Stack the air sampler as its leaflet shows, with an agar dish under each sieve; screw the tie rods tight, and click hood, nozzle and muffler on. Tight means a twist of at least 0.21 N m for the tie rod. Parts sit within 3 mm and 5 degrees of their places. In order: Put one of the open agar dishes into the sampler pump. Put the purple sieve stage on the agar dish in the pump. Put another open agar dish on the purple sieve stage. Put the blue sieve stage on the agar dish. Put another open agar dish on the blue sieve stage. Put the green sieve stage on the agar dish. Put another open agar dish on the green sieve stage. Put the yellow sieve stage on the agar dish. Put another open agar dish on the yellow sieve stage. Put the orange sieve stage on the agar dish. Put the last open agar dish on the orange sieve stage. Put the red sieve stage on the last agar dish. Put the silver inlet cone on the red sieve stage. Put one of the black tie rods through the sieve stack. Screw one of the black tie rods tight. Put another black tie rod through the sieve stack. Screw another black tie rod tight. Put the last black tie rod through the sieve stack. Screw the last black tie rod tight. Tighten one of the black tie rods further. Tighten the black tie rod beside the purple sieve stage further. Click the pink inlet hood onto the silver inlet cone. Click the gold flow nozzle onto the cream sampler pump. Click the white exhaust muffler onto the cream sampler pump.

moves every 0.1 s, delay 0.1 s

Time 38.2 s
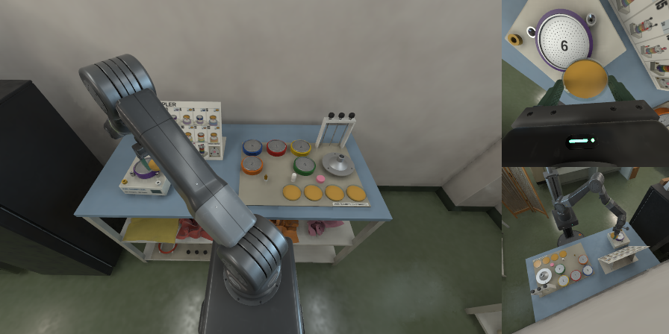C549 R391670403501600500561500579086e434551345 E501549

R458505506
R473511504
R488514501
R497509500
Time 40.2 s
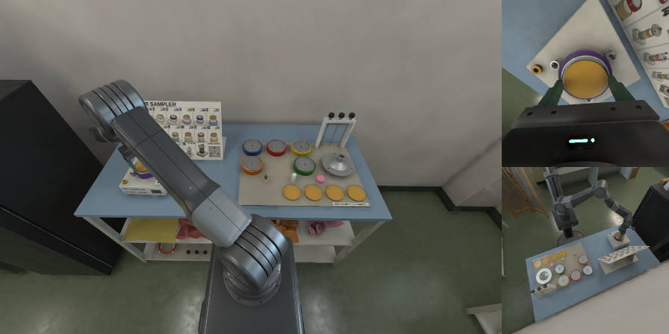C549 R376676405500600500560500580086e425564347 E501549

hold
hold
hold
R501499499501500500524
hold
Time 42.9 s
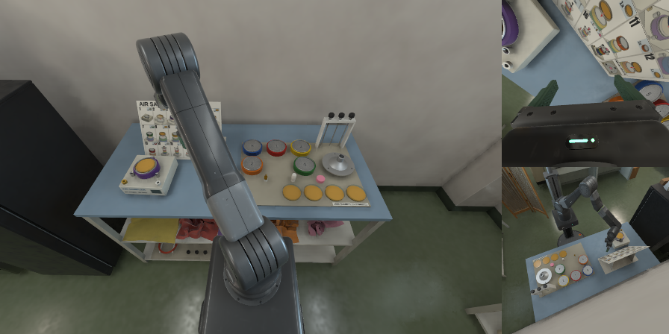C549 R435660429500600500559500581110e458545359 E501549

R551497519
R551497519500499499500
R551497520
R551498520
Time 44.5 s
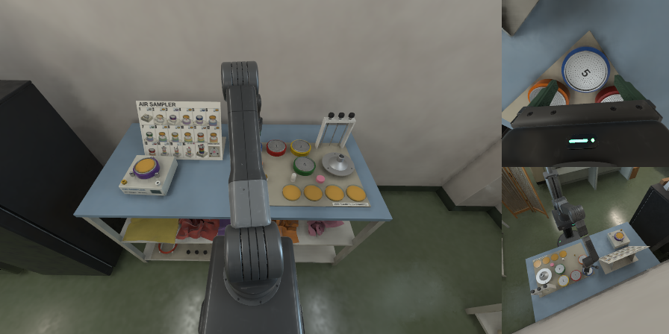C549 R500687455500600500557500582110e491568385 E501549

hold
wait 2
R499500500
hold
R499500499
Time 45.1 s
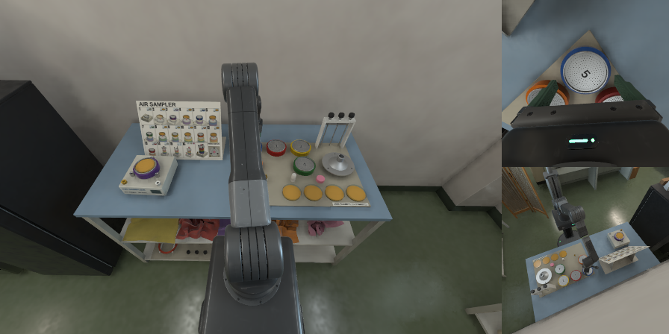C549 R500688455500600500557500582110e490569385 E501549

hold
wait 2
R499506501
R498512502
R499515501
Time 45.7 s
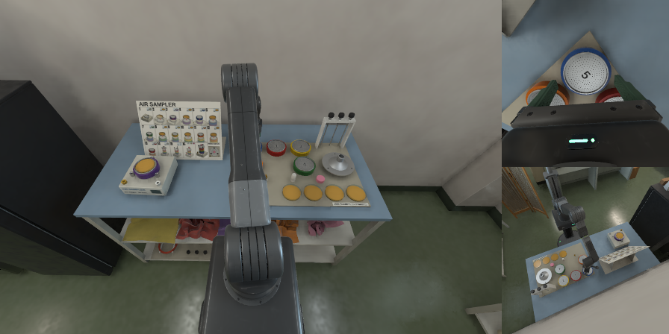C549 R500689456500600500557500582110e490570386 E501549

R500512500
R500507499
R500502499
hold
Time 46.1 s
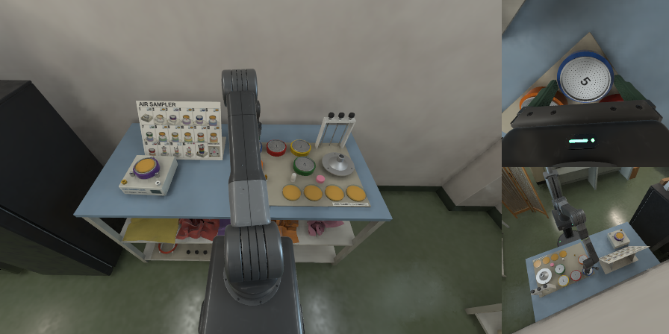C549 R500694456500600500557500582110e490574387 E501549

hold
R500499499500500500478
hold
hold
hold
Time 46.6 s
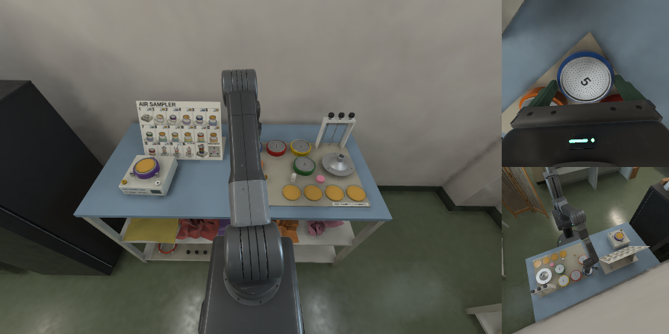C549 R500695456500600500557500582107e490574387 E501549

hold
hold
R500497499500500500492
R500488499
R500475499
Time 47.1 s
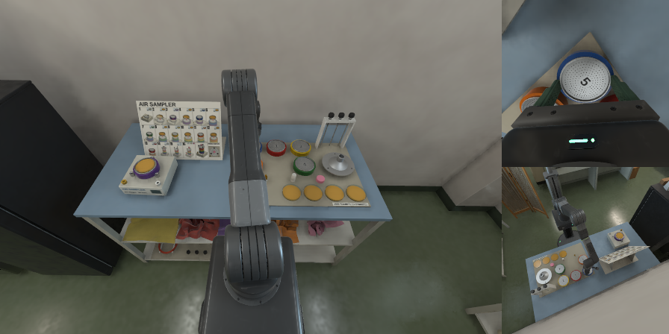C549 R500694456500600500557500582096e490574387 E501549

R499460499
R498450498
R496445498
R494445497
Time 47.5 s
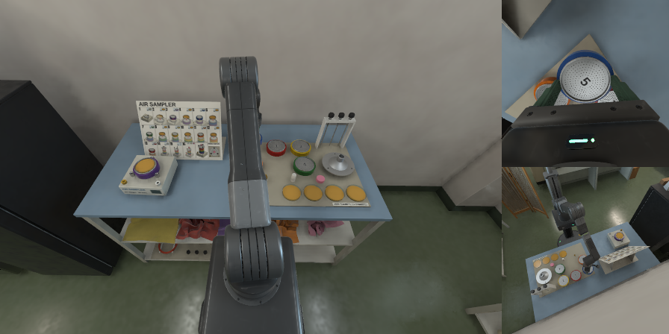C549 R499677456500600500557500582096e490564382 E501549

R491445496
R488446494500501500500
R483448492
R478451490
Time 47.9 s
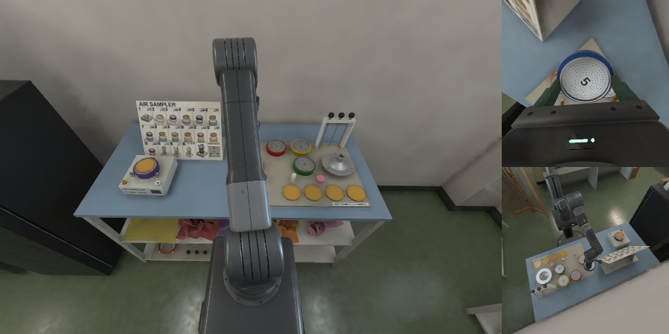C549 R495654454500600500558500582096e489551374 E501549

R470457487
R463465483
R456479481
R452492480
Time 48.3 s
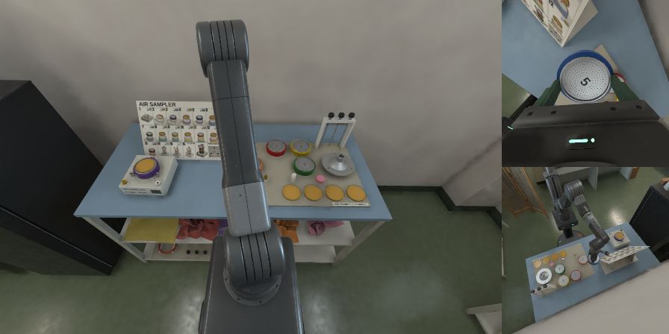C549 R481637448500600501558499582096e483540365 E501549

R451503480
R451510479500501500500
R451512479
R451512479
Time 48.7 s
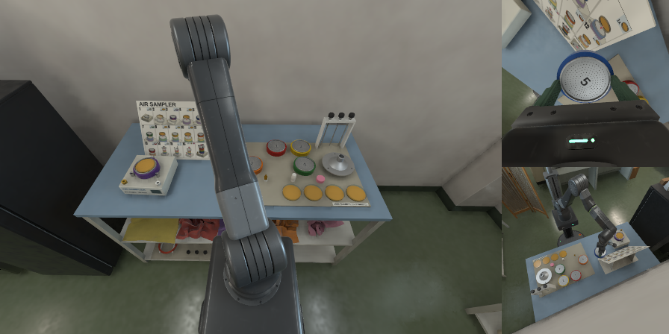C549 R459640440501600501558499581096e474537359 E501549

R452512479
R452513479
R452513479
R452512478
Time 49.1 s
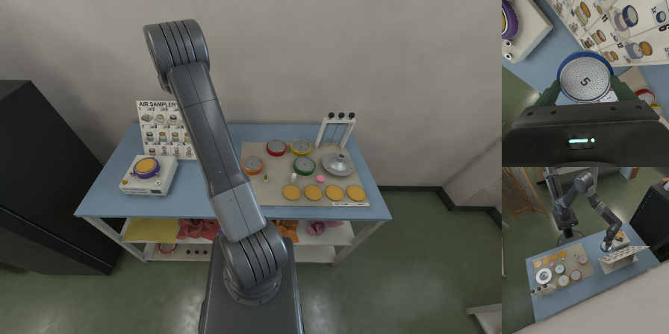C549 R438646431501600501558499581096e463539355 E501549

R452511479500501501500
R453512479
R453513479
R452512479
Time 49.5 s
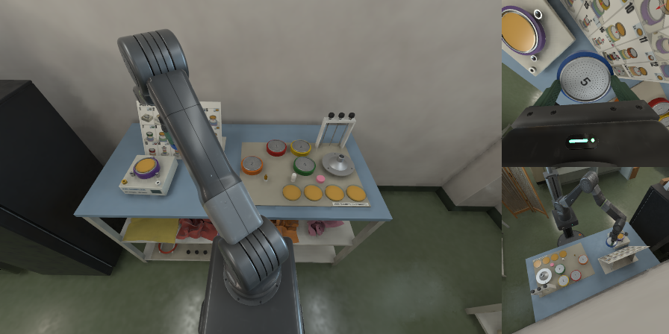C549 R417652423500600500559500581096e452542352 E501549

R452512479
R452512479
R452512479
R453512480
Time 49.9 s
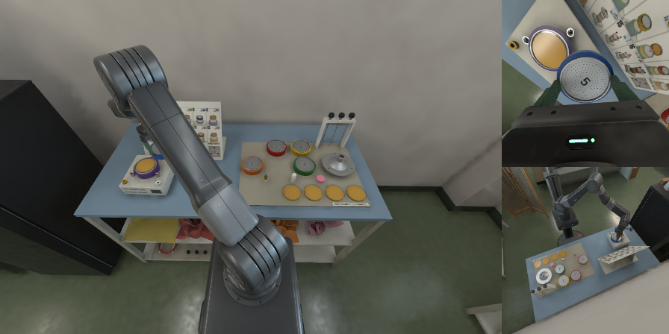C549 R396658414500600500559500581096e441548349 E501549

R455514481500501500500
R460515482
R473516487
R486514493
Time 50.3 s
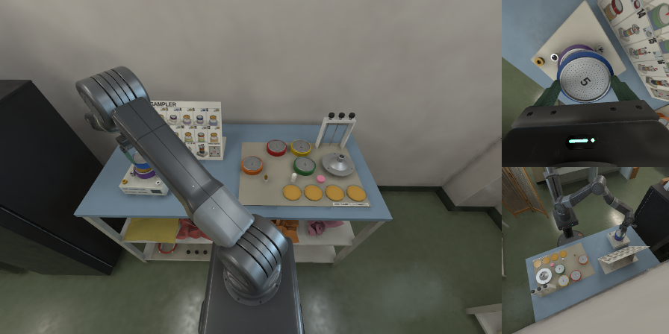C549 R378665406501600500560499580096e429556345 E501549

R496508498
hold
R501498499
hold
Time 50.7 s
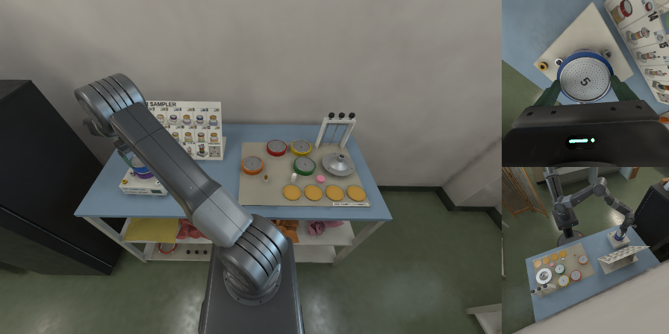C549 R375668406500600500560500580096e426560345 E501549

hold
hold
R502498499
hold
R502498499
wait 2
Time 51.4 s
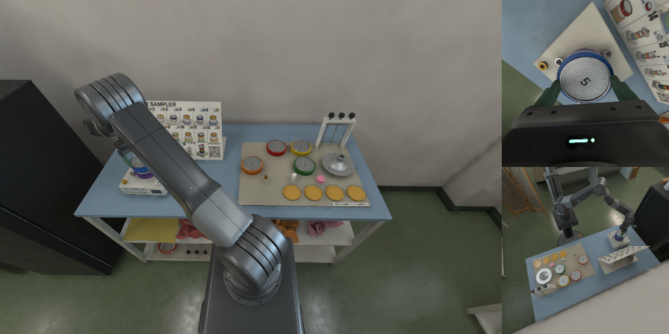C549 R376668406500600500560500580096e426560345 E501549

hold
R501499499
R501501499
R501503499
R501504499
R501504499
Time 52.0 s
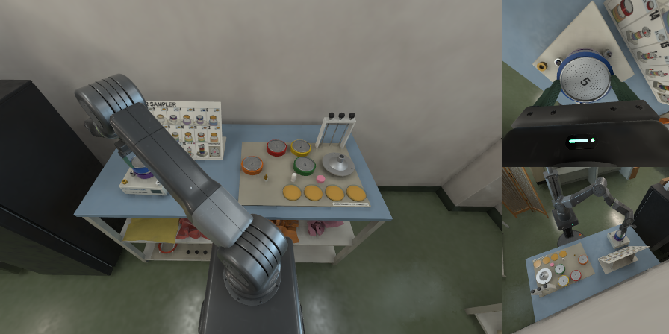C549 R376670406500600500560500580096e426560345 E501549

R501504499
R501503499
R501503499
R501502499
